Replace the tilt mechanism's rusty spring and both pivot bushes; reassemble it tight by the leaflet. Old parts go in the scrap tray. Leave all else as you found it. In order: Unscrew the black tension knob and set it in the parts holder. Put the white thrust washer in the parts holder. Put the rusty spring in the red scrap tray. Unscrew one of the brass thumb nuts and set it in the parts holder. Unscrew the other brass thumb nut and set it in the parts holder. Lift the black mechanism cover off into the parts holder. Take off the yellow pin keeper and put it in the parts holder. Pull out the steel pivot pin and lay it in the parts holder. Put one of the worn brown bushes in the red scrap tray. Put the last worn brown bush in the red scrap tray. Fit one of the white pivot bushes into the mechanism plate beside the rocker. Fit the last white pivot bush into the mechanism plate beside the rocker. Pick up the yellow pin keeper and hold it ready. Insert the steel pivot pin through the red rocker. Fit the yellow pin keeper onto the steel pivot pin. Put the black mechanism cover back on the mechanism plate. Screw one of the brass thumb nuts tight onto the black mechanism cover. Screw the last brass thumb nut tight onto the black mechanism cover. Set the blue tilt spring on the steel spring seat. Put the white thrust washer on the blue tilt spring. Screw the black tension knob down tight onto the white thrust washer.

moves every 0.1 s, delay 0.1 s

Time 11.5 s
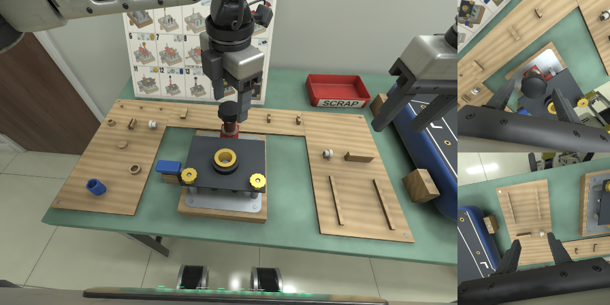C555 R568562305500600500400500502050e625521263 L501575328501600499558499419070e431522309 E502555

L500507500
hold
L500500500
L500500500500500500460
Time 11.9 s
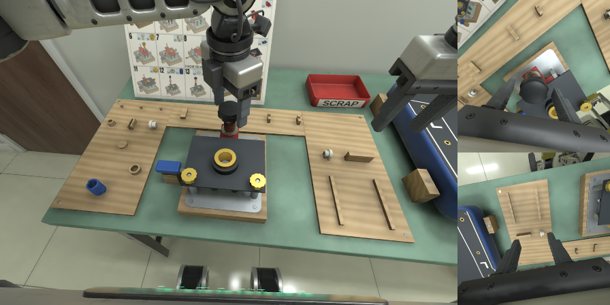C555 R568562305500600500400500502050e625521263 L501577328501600499558499419070e431523309 E502555

L500500500500500500460
L500500500500500500460
L500500500500500500490
L500500500500500500490
L500500500500500500490
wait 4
L500500501500477501500
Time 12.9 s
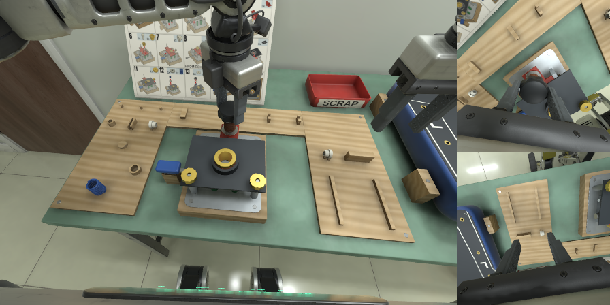C555 R568562305500600500400500502050e625521263 L501577328501600499558499419050e431523309 E502555

L500500501500453501500
L500500500500443500500
L500500500500442500500e499492499
L500500500500443501500
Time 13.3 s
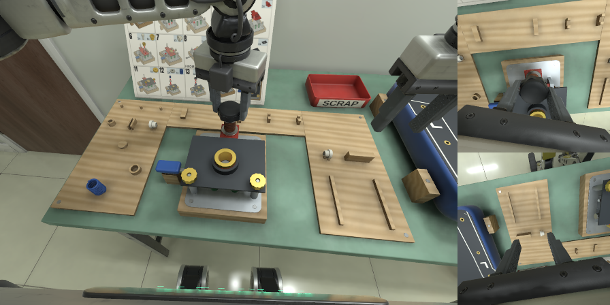C555 R568562305500600500400500502050e625521263 L501577328501600500598499480049e431521309 E502555

L500500500500443501500
L500500500500443501500
L500500500500443501500
L500500500499443501500
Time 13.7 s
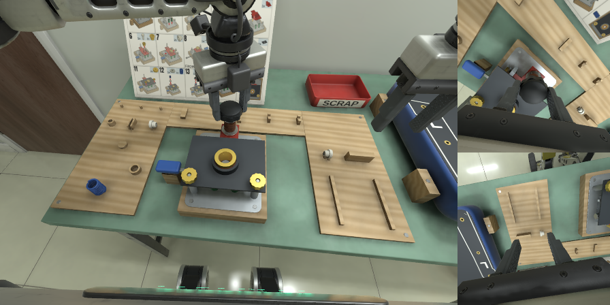C555 R568562305500600500400500502050e625521263 L501577328501600500580499559049e431520309 E502555

L500500500499443501500
L501500500499443501500
L501500500499443500500
L501500501499444500500
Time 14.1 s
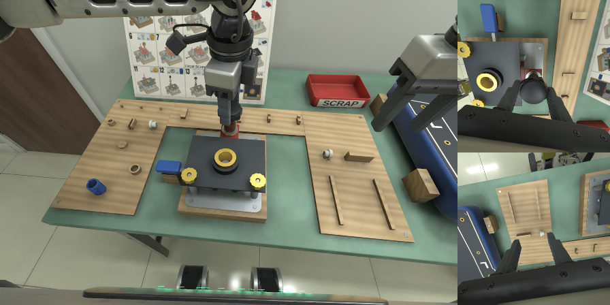C555 R568562305500600500400500502050e625521263 L501577328501600500509499600049e432518308 E502555

L501500501499444500500
L501500501499443500500e502492499
L501500501499443500500
L501500501499443500500
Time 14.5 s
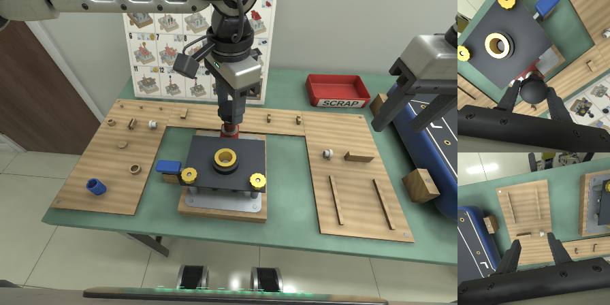C555 R568562305500600500400500502050e625521263 L501576328500600501433500574049e432516308 E502555

L501500501499443500500
L500500501499443499500
L500500501499443499500
L500500501499443499500
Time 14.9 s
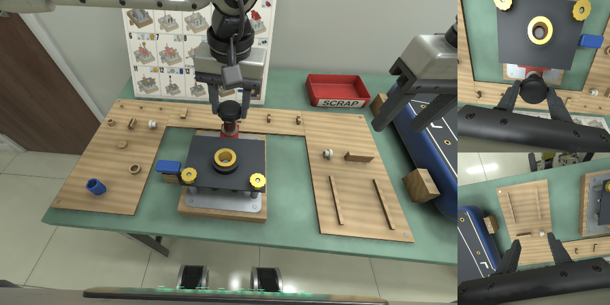C555 R568562305500600500400500502050e624521263 L501576328500600500400500500049e432514308 E502555

L500500501499443499500
L500500501500443499500
L500500501500443499500e501490498
L500500501500443499500
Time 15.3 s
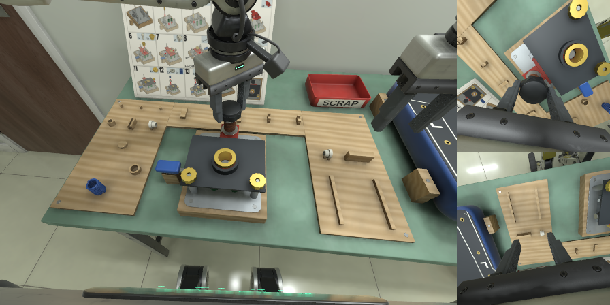C555 R568562305500600500400500502050e624521263 L501576328500600500433500425049e433511307 E502555

L500500501500447499500
L500500501500466499500
hold
hold
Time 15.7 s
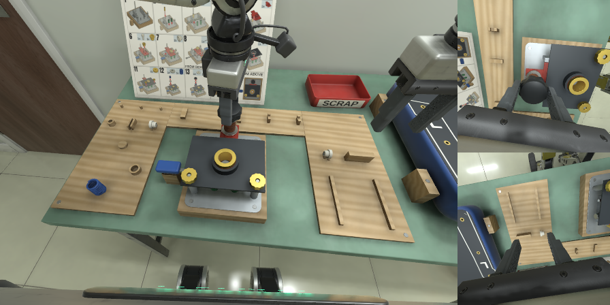C555 R568562305500600500400500502050e624521263 L501577328500600500478500402049e434509307 E502555

hold
Le501493498
Le505481495
L500500501500500500500e509473492
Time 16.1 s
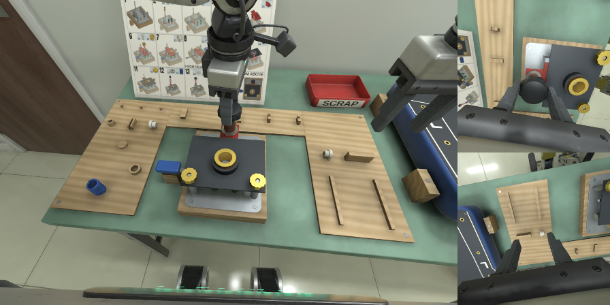C555 R568562305500600500400500502050e625521263 L501577328500600499478500402049e435505306 E502555

Le512471490
Le514473489
Le515474488
L500500501500503500513e515476488
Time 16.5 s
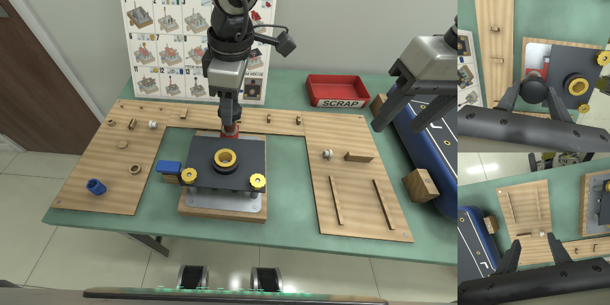C555 R568562305500600500400500502050e625521263 L502576328500600499479499402049e441493301 E502555

L500500501500521500500e507489494
L499500501500542500500
L499500500500553499500
L500500500500555499500
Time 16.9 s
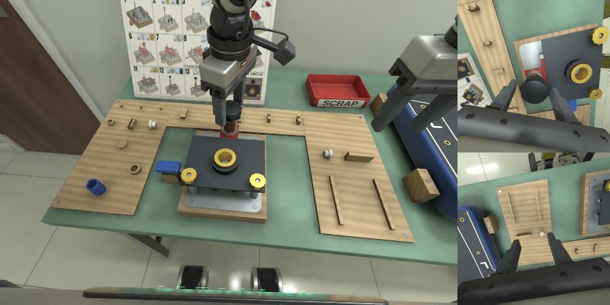C555 R568562305500600500400500502050e625521263 L501576328501600499434500425062e440493301 E502555

L500500499500556500500
L500500500501556500500
L500500500501556500500
L500500500500556500500
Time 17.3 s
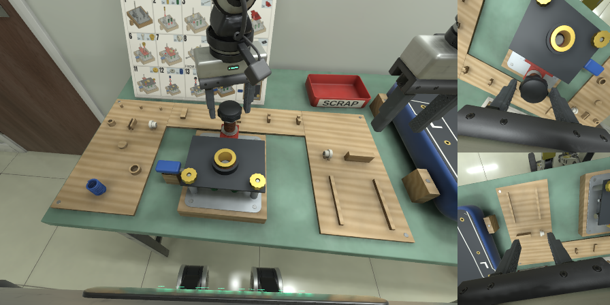C555 R568562305500600500400500502050e625521263 L501576328500600500400500498062e437499304 E502555

L501500500500556500500e496509503
L500500500500555499500
L500500499500555500500
L500500500500556500500
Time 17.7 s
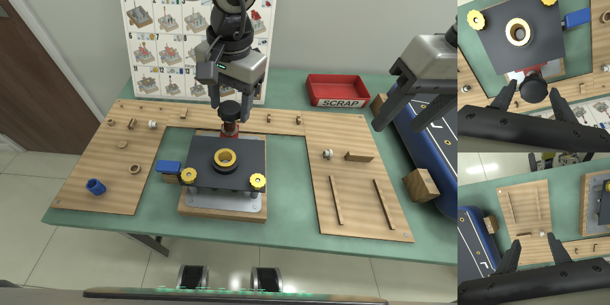C555 R568562305500600500400500502050e625521263 L501576328501600500430501572062e435503305 E502555

L500501500500556500500
L500500500500555500500e497507502
L500500500500555500500
L500500500500556500500
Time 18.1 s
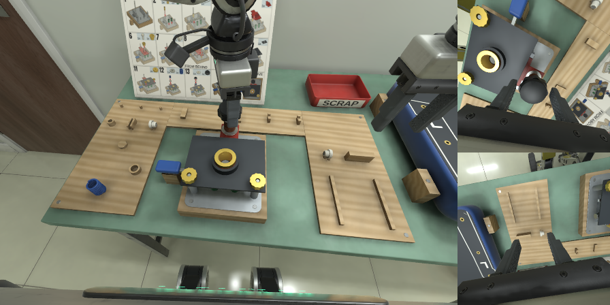C555 R568562305500600500400500502050e625521263 L501576328500600500505500600062e434507306 E502555

L500501500500556500500
L500500500500556499500
L500500500500556500500e498505501
L500500500500555500500
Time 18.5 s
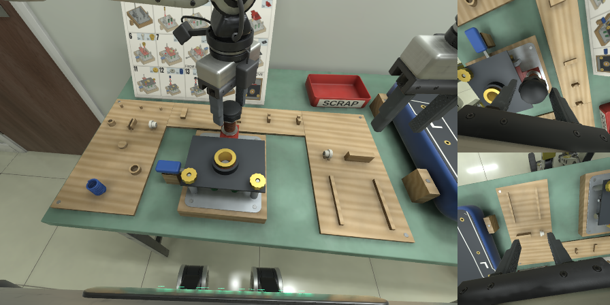C555 R568562305500600500400500502050e625521263 L501576328501600500577499564062e433511307 E502555

L500500500500555500500
L500500500500556500500
L500500500500556500500
L500500500500556500500e500504501
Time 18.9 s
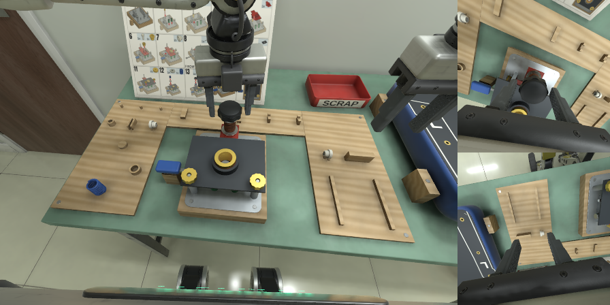C555 R568562305500600500400500502050e625521263 L501576328501600500599499487062e432514308 E502555

L500500501500555500500
L500500500500554500500
L500501500500544500500
L500500500500532500500
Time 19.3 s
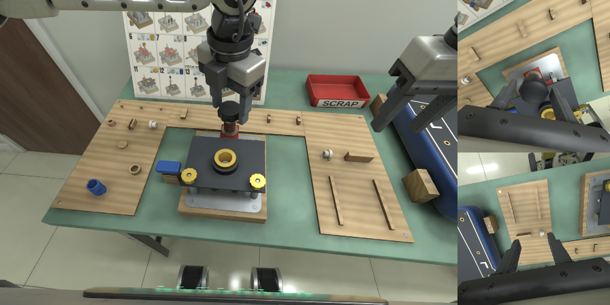C555 R568563305500600500400500502050e625521263 L501577328500600500563499423062e432516308 E502555

L500500500500525500500
L500500499500523500500
L500500499500513500460e499526503
L500500500500485500460
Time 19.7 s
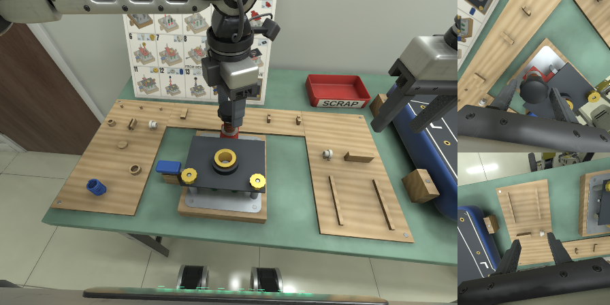C555 R568563305500600500400500502050e625521263 L501577328500600500537500407057e432521309 E502555

L500501501500458500460
L500501501500445500490
L500501501500443500490
L500501500500444500490
